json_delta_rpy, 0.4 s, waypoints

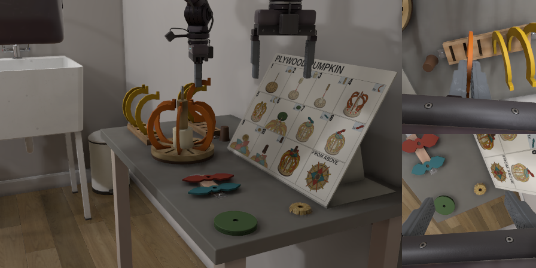R 515 -317 1022, -1 0 -100, 93 -38 -1, 95. L 569 188 921, 0 0 -100, 31 95 0, 5. Base. Camera -16 -1044 1146, 42 87 -28, 90 -44 0

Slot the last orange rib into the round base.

{"right": {"position": {"x": -0.1, "y": -0.5, "z": -0.1}}, "left": {"position": {"x": -40.8, "y": -52.2, "z": 8.3}, "rotation": {"roll": 0.0, "pitch": 0.0, "yaw": -41.3}, "grip": 0.00}, "base": {"forward": 0.0, "left": -0.1, "turn_left": 0.0}}
